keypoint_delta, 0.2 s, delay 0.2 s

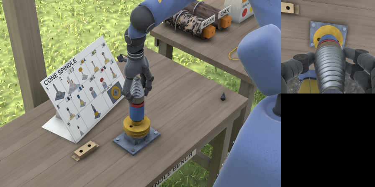R -7 1053 1311, 2 100 0, 64 -2 77, 48, tips 0 -35 176, 15 36 178, -15 35 178. Base. Camera 1297, 0 62 78, 100 -1 0

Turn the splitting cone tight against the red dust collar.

R497499503493501541511500453t500524492i500479495m500480494 B500500500
